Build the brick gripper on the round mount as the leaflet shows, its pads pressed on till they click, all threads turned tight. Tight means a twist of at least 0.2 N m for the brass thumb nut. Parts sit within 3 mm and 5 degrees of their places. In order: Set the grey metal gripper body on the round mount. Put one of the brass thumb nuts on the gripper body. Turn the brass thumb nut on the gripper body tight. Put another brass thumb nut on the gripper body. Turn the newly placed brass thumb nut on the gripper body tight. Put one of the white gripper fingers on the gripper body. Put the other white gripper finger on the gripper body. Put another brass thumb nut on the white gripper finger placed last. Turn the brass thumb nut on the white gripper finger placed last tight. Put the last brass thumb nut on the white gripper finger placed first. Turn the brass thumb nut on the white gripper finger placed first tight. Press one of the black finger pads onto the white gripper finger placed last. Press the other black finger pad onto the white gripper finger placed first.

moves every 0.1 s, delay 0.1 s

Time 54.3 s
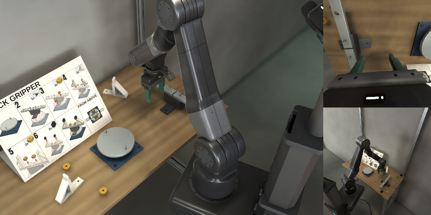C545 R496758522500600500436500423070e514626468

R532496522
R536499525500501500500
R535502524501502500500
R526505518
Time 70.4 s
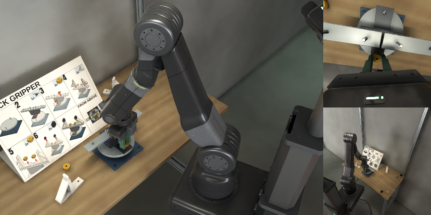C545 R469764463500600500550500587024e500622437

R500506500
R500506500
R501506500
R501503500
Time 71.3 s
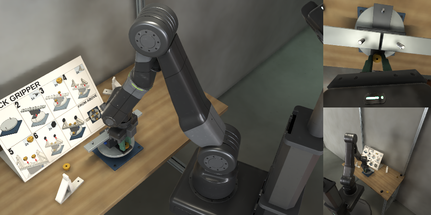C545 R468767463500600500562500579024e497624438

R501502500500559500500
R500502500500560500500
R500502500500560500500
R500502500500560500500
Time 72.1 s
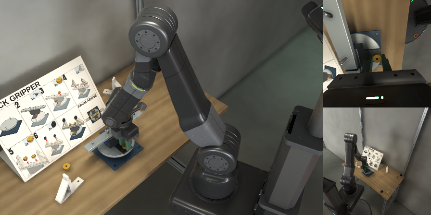C545 R468767463500600500564500423024e497624438

R500501501500560500500
R500501501500560500500
R500501501500560500500
R500501501500560501500
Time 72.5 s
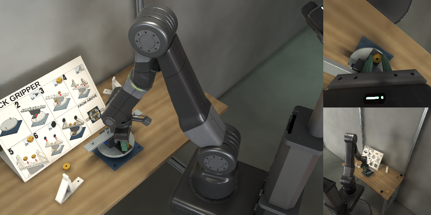C545 R468767463501600500480500402024e497624438

R500501501500561501500
R500501501500561500500
R500501501500560500500
R501501501500560500500
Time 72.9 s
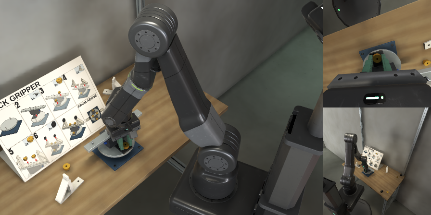C545 R468767463500600500411500455024e497624438

R501501501500560500500
R501501501500560500500
R501501501500560500500
R501501501501560500500
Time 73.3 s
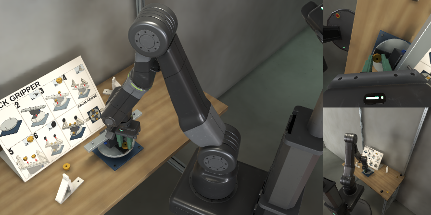C545 R468767463500600499409501541024e497624438

R501501500501560500500
R501501500500560500500
R501501500500556500500
R501501501500535500500
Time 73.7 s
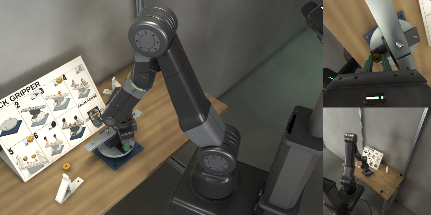C545 R469767463500600500465500594024e497624438

R501501501500513500500
hold
hold
R501501501501500500510
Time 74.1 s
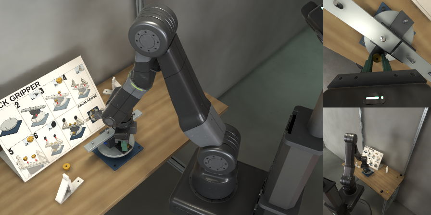C545 R469767463500600499506501600024e497624438

R501501501501500500507
hold
hold
R501500500500496500500
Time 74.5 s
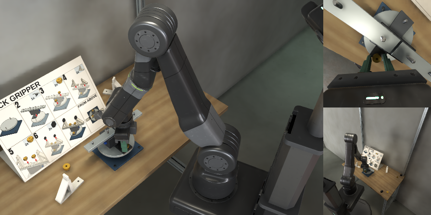C545 R469768464500600500506500600031e497624438

R500500499500475500500
R500501499500453500500
R500501500500444500500
R501500500500442500500
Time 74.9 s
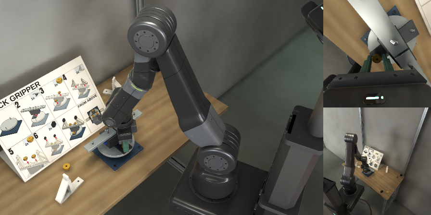C545 R468768463500600500470500595031e496625438

R501499500500441500500
R501499500500441500500
R500500500500441500500
R500500500500441500500
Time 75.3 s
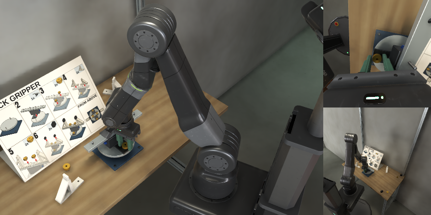C545 R469768464500600500407500538031e496625438

R501500500500441500500
R501499500500441500500
R501499499500441500500
R501500499500441500500
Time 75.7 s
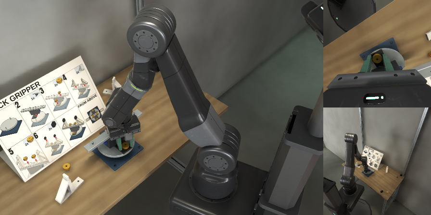C545 R468768464500600500413500452031e496625439

R501500500500441500500
R501500500500441500500
R500499500500441500500
R500499500500441500500
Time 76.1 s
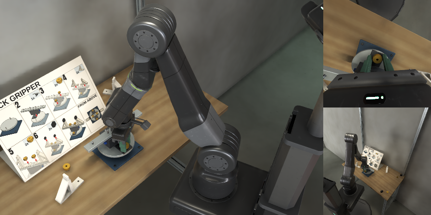C545 R468768464500600500483500401031e496625439

R501500500500442500500
R501500500500442500500
R501500500500441500500
R501499500500441500500
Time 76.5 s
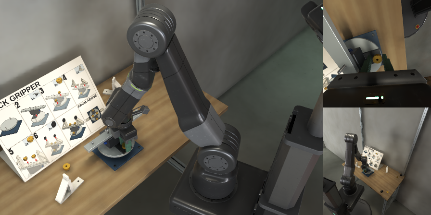C545 R468768464500600500565499424031e496625439

R501499500500441501500
R500500500500441501500
R500500500500441500500
R500499499500445500468
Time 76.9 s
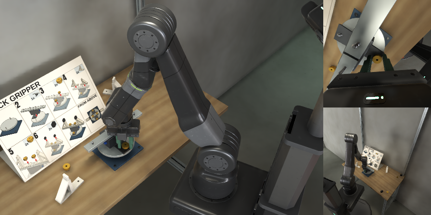C545 R468768464500600499600500503031e496625439

R501499499500466500500
R501500500500488500500
R501500500
hold
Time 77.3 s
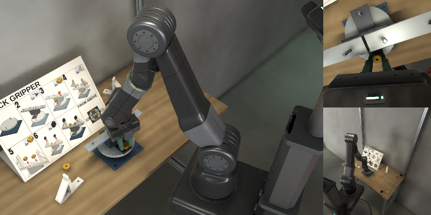C545 R468768463501600500584500554023e496625439

hold
R501500500500525501500
R501500500500550500500
R501500500500558500500
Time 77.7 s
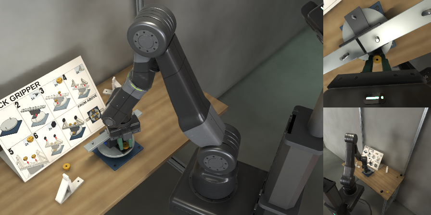C545 R468768463500600500595500530023e496625439

R501500500500559500500
R500500500500559500500
R500500500500559500500
R500500500500559500500
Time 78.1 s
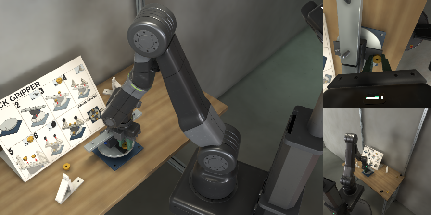C545 R469768463500600500584500445023e496625439

R500500500500559500500
R500500500500559500500
R500500500500559500500
R500500500500559500500
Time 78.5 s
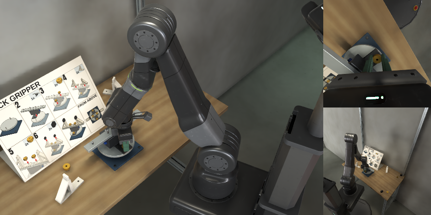C545 R469768463500600500510500400023e496625439

R500500500500559500500
R500500501500559500500
R500500501500559500500
R500499501500559500500
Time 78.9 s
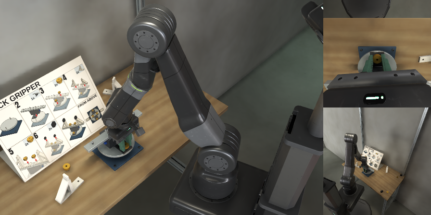C545 R469768463500600500429500430023e496625438

R500499501500559500500
R500499501500559500500
R500499501500559500500
R500499501500559500500
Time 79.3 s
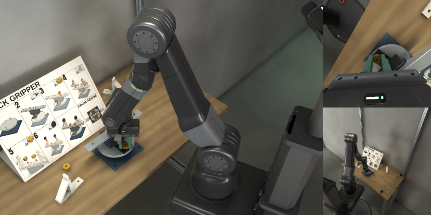C545 R468768463500600500401500511023e496625438

R501499501500559500500
R501499501500559500500
R501499501500559500500
R501499501500559500500
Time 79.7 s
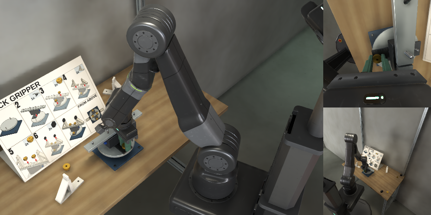C545 R468768463500600500446500584023e496625438

R501499501500555500510
R501499501500535500508
hold
R501499500500502500500
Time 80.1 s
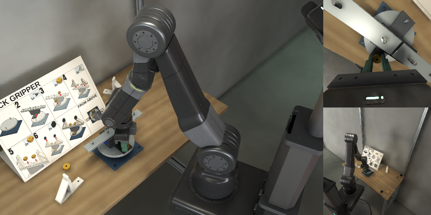C545 R468768463501600500507500600032e496625439

hold
hold
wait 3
R501500500500476501500
R501500500500453501500
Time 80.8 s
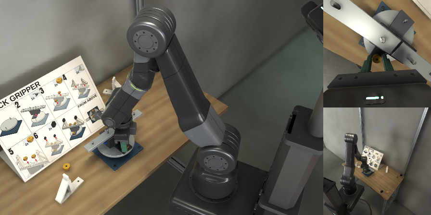C545 R468768463501600500508500600031e496625439

R501499500500445500500
R501499500500444500500
R500500500500444500500
R500500500500444500500
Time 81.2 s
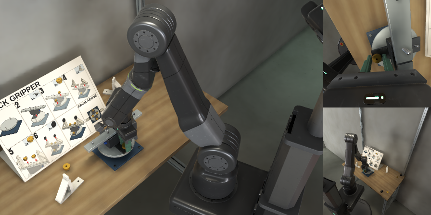C545 R469768463500600500436500577031e496625439

R501499500500444500500
R501499500500444500500
R501500500500444500500
R501500500500444500500
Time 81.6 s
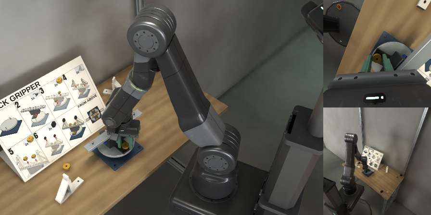C545 R468768464500600500401500514031e496625439

R501499500500444500500
R500499500500444500500
R500500499500444500500
R501500499500445500500
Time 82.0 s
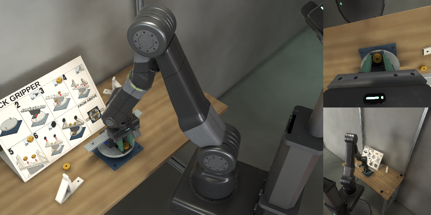C545 R468768464500600500431500427031e496625439

R501500500500445500500
R501499500500444500500
R501499500500444500500
R501499500500444500500
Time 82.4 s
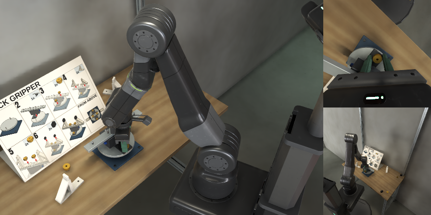C545 R468768464500600500509500400031e496625439

R501500500500444500500
R500500500500444500500
R500500500500444500500
R501499500500444501500
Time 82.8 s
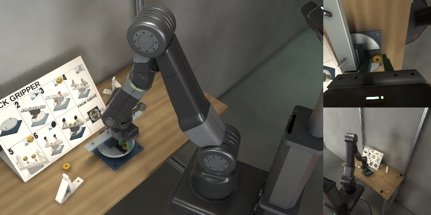C545 R468768464501600500580499440031e496625439

R501499500500444501500
R501500500500444500500
R501500499500444500500
R501499499500448500469
